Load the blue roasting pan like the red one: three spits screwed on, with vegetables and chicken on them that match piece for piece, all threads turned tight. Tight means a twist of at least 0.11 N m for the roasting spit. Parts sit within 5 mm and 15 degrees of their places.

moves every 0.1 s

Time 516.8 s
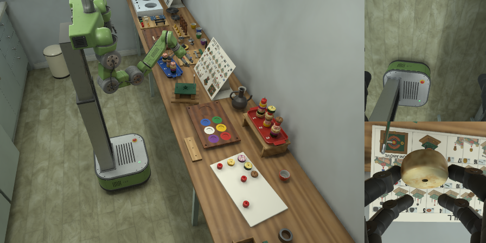C545 R507754645552582524458501591046t519469647i518531647m482522645r482478645e423746591 L334782804500600500593500536126t518574647i518426647m482426647r482574647e354722725

B500549500
B500546500
B500543500
B500541500
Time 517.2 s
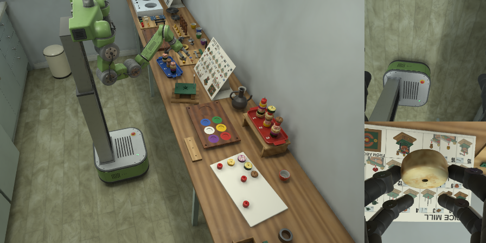C545 R502754664552582524458501591046t519469647i518531647m482522645r482478645e418746610 L329782823500600500593500536126t518574647i518426647m482426647r482574647e349722745

B500537500
B500534500
B500530500
B500527499
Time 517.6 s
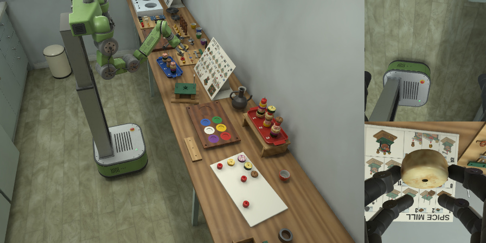C545 R498754678552582524458501591046t519469647i518531647m482522645r482478645e414746625 L325782836500600500593500536126t518574647i518426647m482426647r482574647e344722760

B500523500
B500519500
B500514500
B500510500
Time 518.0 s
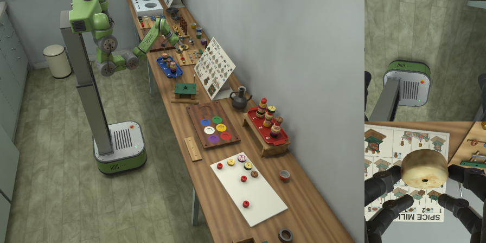C545 R496754685552582524458501591046t519469647i518531647m482522645r482478645e411746633 L323782844500600500593500536126t518574647i518426647m482426647r482574647e342722768

B500506500
hold
hold
hold
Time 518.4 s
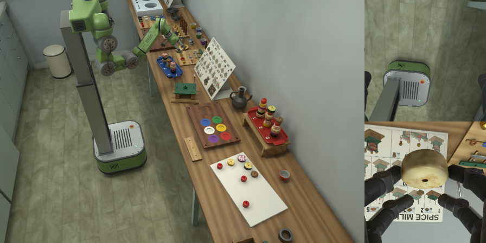C545 R496754686552582524458500591046t519469647i518531647m482522645r482478645e411746634 L323782844500600500593500536126t518574647i518426647m482426647r482574647e342722769

hold
hold
R498500501
R494503507
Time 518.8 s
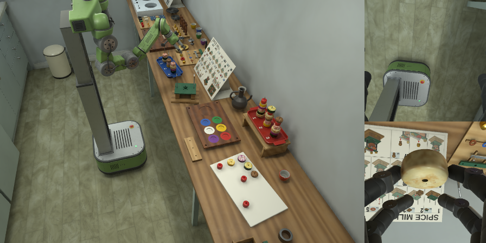C545 R495754686552582524458501591046t519469647i518531647m482522645r482478645e411746635 L323782845500600500593500536126t518574647i518426647m482426647r482574647e342722769

R488507516
R481511528
R476515537
R473518542500501500500
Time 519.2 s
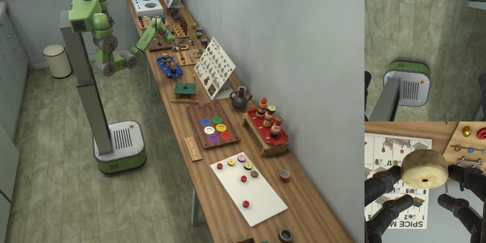C545 R487760700552582523459501591046t519469647i518531647m482522645r482478645e408748638 L323782844500600500593500536126t518574647i518426647m482426647r482574647e342722769

R472518544
R473517542
R474515538
R480510529
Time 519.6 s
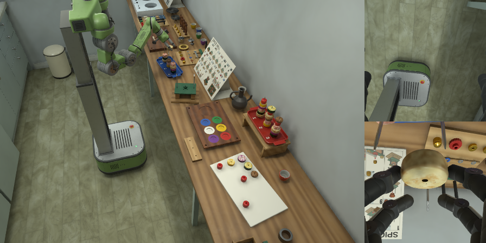C545 R476767719553582522459501591046t519469647i518531647m482522645r482478645e405749646 L323782845500600500593500536126t518574647i518426647m482426647r482574647e342722769

R487506519
R493503509
hold
hold
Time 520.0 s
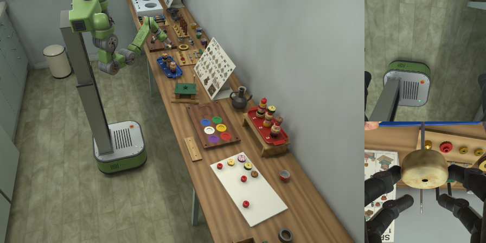C545 R474769723553582523459501591046t519469647i518531647m482522645r482478645e404749648 L323782845500600500593500536126t518574647i518426647m482426647r482574647e342722769

hold
hold
R500504498
R500509498
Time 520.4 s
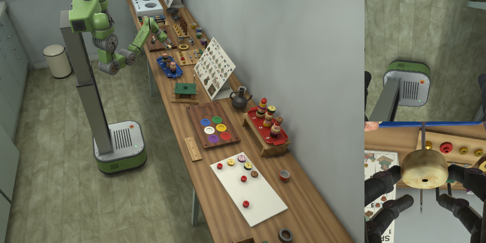C545 R474770722552582523459501591046t519469647i518531647m482522645r482478645e404749648 L323782845500600500593500536126t518574647i518426647m482426647r482574647e342722769

R499512498
R499513498
R499518498
R500525498
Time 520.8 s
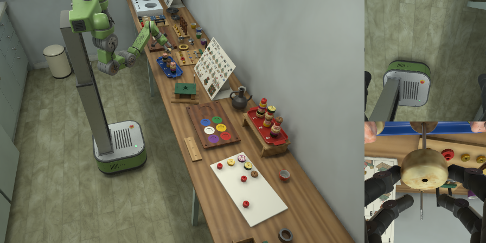C545 R474777722553582523459501591046t519469647i518531647m482522645r482478645e403752646 L323782844500600500593500536126t518574647i518426647m482426647r482574647e342722769

R499533498
R499537499
R499530499
R499519499t500505499i500494499
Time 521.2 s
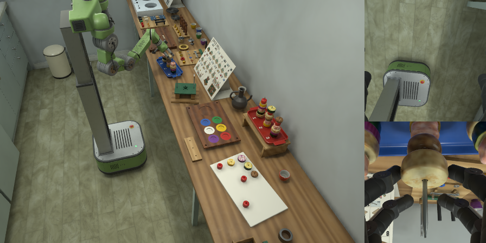C545 R474791722552582523459501591046t519469647i518531647m482522645r482478645e402757644 L323782845500600500593500536126t518574647i518426647m482426647r482574647e342722769

R499508499t500502500i500498500
R499502498t500499500i500501500m500501500r500499500
Rt500499500i500501500m500502500r500498500
Rt500498500i500502500m500503500r500497500
